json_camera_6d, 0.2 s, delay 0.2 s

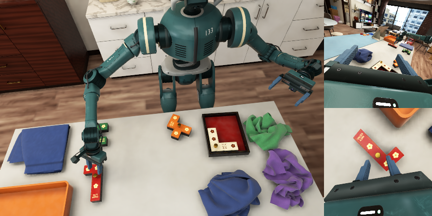R -312 283 970, -11 82 56, -90 -32 30, 46. L 509 -56 869, -77 58 -27, -63 -60 50, 110. Base. Camera 1785, -6 -58 -81
{"right": {"position": [-0.312, 0.283, 0.970], "rotation": [-0.426, 0.472, -0.772, -0.898, -0.323, 0.299], "gripper": 0.046}, "left": {"position": [0.509, -0.056, 0.869], "rotation": [-0.129, -0.550, -0.825, -0.626, -0.600, 0.498], "gripper": 0.110}, "base": [0.000, 0.000, 0.000]}

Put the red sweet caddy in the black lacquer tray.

{"right": {"position": [-0.316, 0.315, 0.991], "rotation": [-0.426, 0.471, -0.773, -0.898, -0.323, 0.299], "gripper": 0.046}, "left": {"position": [0.509, -0.056, 0.869], "rotation": [-0.129, -0.550, -0.825, -0.626, -0.600, 0.498], "gripper": 0.110}, "base": [0.000, 0.000, 0.000]}
